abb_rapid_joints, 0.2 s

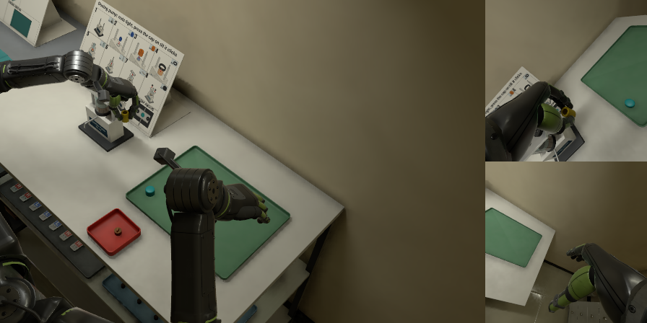R joints 102 64 -50 107 -95 110 -141, 418 -325 1227, 0 0 -100, 100 0 0, 96, tips 15 -12 123, 21 106 124, 4 106 125, -13 107 122, -28 104 102. L joints 70 54 -56 107 59 -81 39, 536 248 1007, 0 0 -100, -99 11 0, 13, tips 16 -33 124, 24 -59 126, 6 -61 125, -10 -43 56, -22 -42 51. Torso joints 405. Base. Camera 9 -709 2017, 50 46 -74, 75 -65 11
T_ROB_R: MoveAbsJ [102.3,63.7,-49.9,107.1,-95.4,109.8,-141.3], vmax, fine, tool0;
T_ROB_R: g_MoveTo 96.0;
T_ROB_R: Set_thumb [15.0,-12.0,123.1];
T_ROB_R: Set_index [21.1,105.6,124.2];
T_ROB_R: Set_middle [4.0,106.3,125.3];
T_ROB_R: Set_ring [-12.5,106.7,121.6];
T_ROB_R: Set_little [-28.1,104.4,102.2];
T_ROB_L: MoveAbsJ [70.0,54.1,-56.1,106.7,59.3,-81.1,39.5], vmax, fine, tool0;
T_ROB_L: g_MoveTo 12.5;
T_ROB_L: Set_thumb [15.6,-32.7,124.5];
T_ROB_L: Set_index [24.0,-59.4,125.7];
T_ROB_L: Set_middle [6.4,-61.1,125.4];
T_ROB_L: Set_ring [-10.0,-42.7,55.9];
T_ROB_L: Set_little [-21.9,-41.5,51.2];
Set_torso [404.8];
Set_base [0.0,0.0,0.0];

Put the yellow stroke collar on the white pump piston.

T_ROB_R: MoveAbsJ [102.0,63.9,-49.9,107.4,-95.5,109.6,-141.2], vmax, fine, tool0;
T_ROB_L: MoveAbsJ [72.3,58.3,-54.7,103.6,62.4,-81.9,36.9], vmax, fine, tool0;
T_ROB_L: g_MoveTo 0.0;
T_ROB_L: Set_thumb [17.2,-45.1,120.8];
T_ROB_L: Set_index [23.1,-53.3,123.4];
T_ROB_L: Set_middle [6.1,-55.2,123.1];
T_ROB_L: Set_ring [-10.1,-43.0,55.6];
T_ROB_L: Set_little [-21.5,-41.6,51.3];
Set_torso [406.3];
Set_base [0.1,0.2,0.0];
